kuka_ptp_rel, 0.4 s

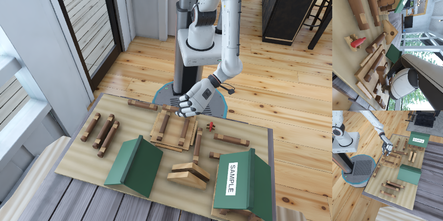R joints -3 24 125 -104 62 65, 537 -192 87, -29 -68 -68, 92 -40 1, 7, tips 22 47 176, 22 84 178, 9 64 89, -14 61 79, -31 59 72. Torso joints 473. Base. Camera 1177 -322 872, -63 7 -77, 10 99 0

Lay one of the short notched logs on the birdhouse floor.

PTP_REL {A1 -0.23, A2 1.18, A3 0.29, A4 -1.55, A5 -0.26, A6 1.08}
GRIP(0.0)
